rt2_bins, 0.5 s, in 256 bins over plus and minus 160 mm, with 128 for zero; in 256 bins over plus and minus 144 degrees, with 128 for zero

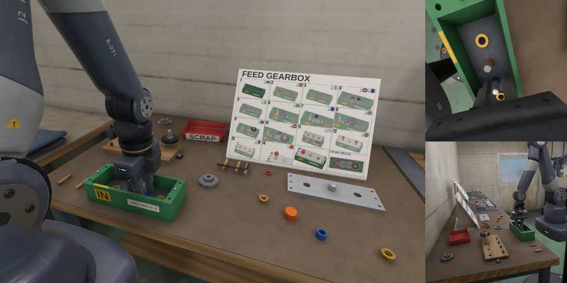R 321 -11 31, 0 0 -100, 100 1 0, 26. Base. Camera -19 -273 394, 85 24 -48, 28 -96 2

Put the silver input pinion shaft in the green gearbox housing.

0 128 128 152 128 128 128 189 128 128 128
